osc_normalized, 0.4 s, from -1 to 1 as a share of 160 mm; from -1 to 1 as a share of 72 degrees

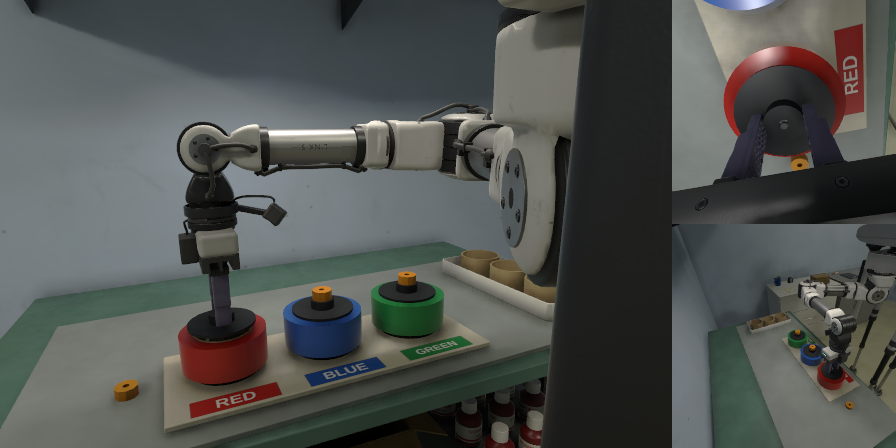R 658 163 906, 1 0 -100, -100 7 -1, 35. Base. Camera 87 255 1140, 88 -42 -21, -44 -90 -4

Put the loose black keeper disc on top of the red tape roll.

[0.000, -0.001, -0.053, 0.000, 0.000, 0.000, 1.00, 0.000, 0.000, 0.000]
